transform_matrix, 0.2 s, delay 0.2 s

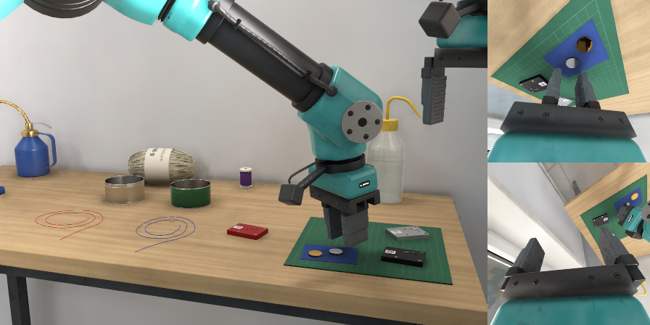R 698 -276 224, 0 0 -100, 0 100 0, 94. L 764 -85 33, 15 -5 -99, 37 93 1, 27. Camera 134 -427 289, 74 64 -21, 65 -76 -1
right matrix: -1.000 0.000 0.000 0.698 0.000 1.000 0.000 -0.276 0.000 0.000 -1.000 0.224; gripper: 0.094
left matrix: -0.916 0.370 0.154 0.764 0.366 0.929 -0.054 -0.085 -0.163 0.007 -0.987 0.033; gripper: 0.027

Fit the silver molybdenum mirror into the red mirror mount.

left matrix: -0.916 0.369 0.155 0.763 0.365 0.929 -0.054 -0.084 -0.164 0.007 -0.986 0.028
